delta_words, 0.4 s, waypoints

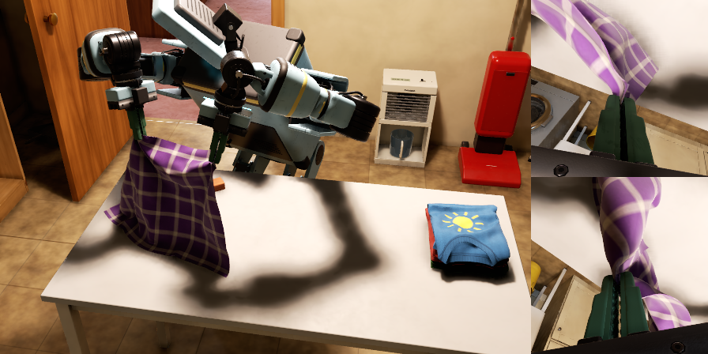R -313 708 1228, 13 95 -29, 66 14 74, 4. L -123 711 1124, -27 94 -20, 96 24 -18, 2. Base. Camera 1813, -1 56 83, 100 1 0

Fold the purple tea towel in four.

R right 0 tipaway 0 open 2 L right 0 tipaway 0 open 1 B500500500
